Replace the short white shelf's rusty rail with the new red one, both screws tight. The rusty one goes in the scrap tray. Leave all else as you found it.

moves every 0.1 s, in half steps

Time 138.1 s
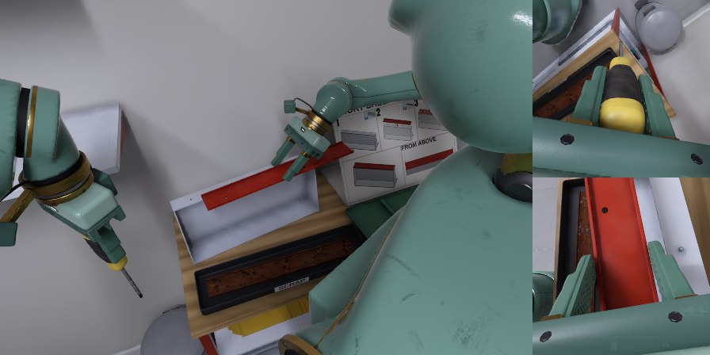C541 R496626395437571469456501590052e602577408 L434592319500600500414500552029e418555251

R404502480
R432502485
R459500493
R483500498
hold
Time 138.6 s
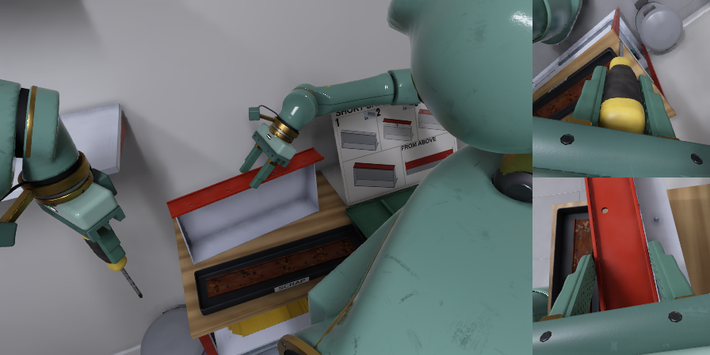C541 R479627391437571469456500590052e586578409 L434592319500600500414500552029e418555251

R502500499
hold
hold
hold
R498500505
R497502511
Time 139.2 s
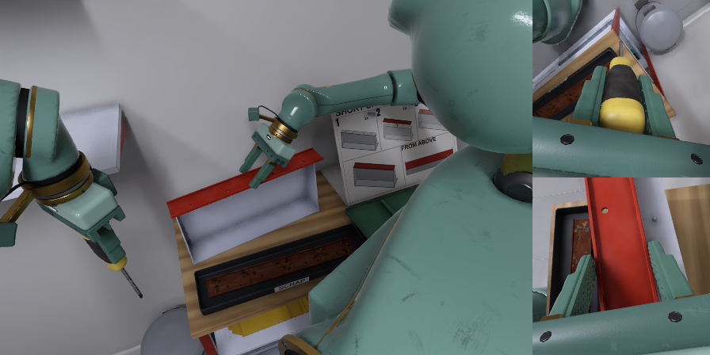C541 R479627392437571469456500590052e586578409 L434592319500600500414500552029e418555251

R494506522
R491510533
R487512539
R487514542
R490512535500502500500
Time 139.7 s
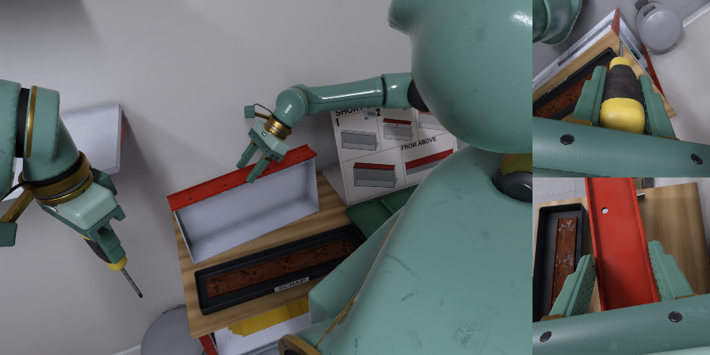C541 R476631402437571469456500590052e582581408 L434592319500600500414500552029e418555251

R491508525
R495502516
R498500505
hold
hold
hold
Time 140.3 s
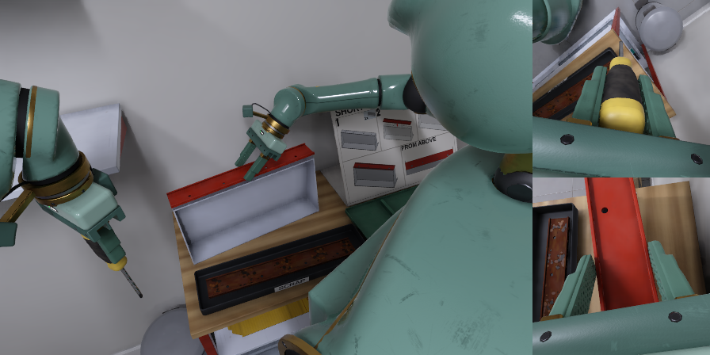C541 R475632405437571470457500590052e580581408 L434592319500600500414500552029e418555251

R502502499
R502504499
R502506499498498501500
R502504499
R500506500
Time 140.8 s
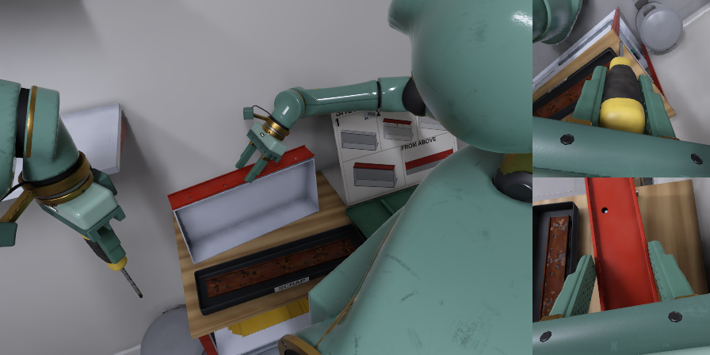C541 R475634405437571468456501590052e580583408 L434592319500600500414500552029e418555251

R500506500
R502506499
R502506499
hold
R502502499
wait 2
R502500499
R500498500500500500514
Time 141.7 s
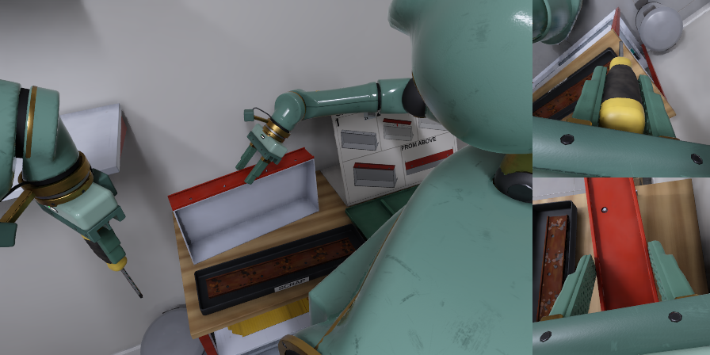C541 R475635405437571469456500590052e580583407 L434592319500600500414500552029e418555251

hold
hold
hold
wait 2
R502492499
R502482499
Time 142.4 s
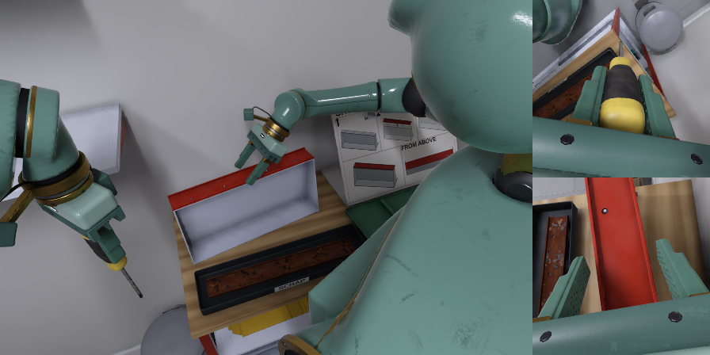C541 R475634405437571469456500590066e580583407 L434592319500600500414500552029e418555251

R502468499
R503458498
R513460495501504497500
R529468491503506496500
R558488486502512492500
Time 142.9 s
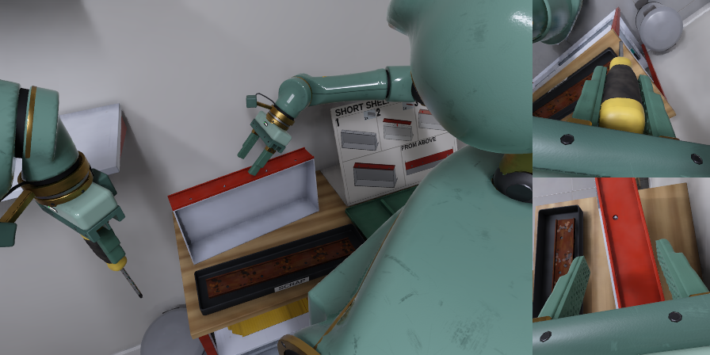C541 R479625403437572472459500591066e584578409 L434592319500600500414500552029e418555251

R585504480503518489500e580472503
R607516474504522486500
R620520469505524484488
R626522466505526484500
R627522468505526484476
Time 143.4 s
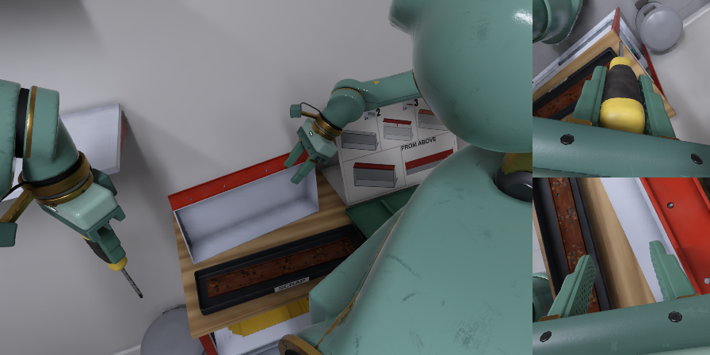C541 R509629396443581488480500598042e609572407 L434592319500600500414500552029e418555251

R625528469502524483500
R622536473502522483488
R616552481503516485500
R609568490501510486500
R607580491500504488500
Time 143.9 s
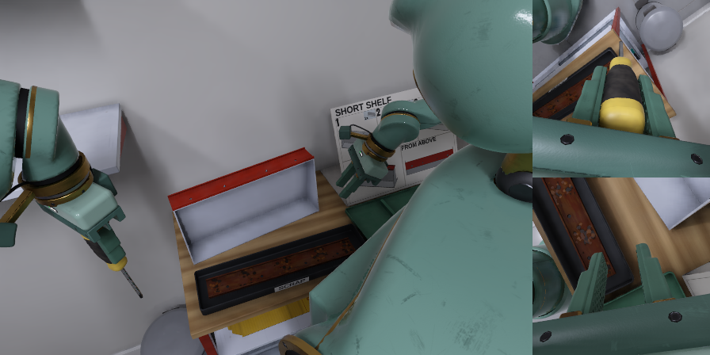C541 R540642391452588498495500600030e633572396 L434592319500600500414500552029e418555251

R609584485500500488500
R611584477500500488500
R611580470501500490500
R608570463500500491500
R597556457500500491500
